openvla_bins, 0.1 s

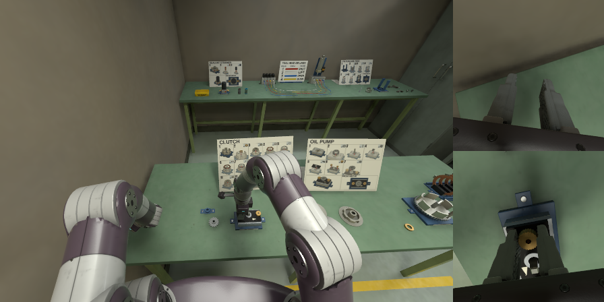R 65 295 794, 0 75 66, -3 -66 75, 25. L -389 280 707, -63 32 70, 45 -59 67, 32. Base. Camera 1665, 0 -75 -66

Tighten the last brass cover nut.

128 128 128 128 157 154 39 128 128 128 128 128 128 87 128 128 128
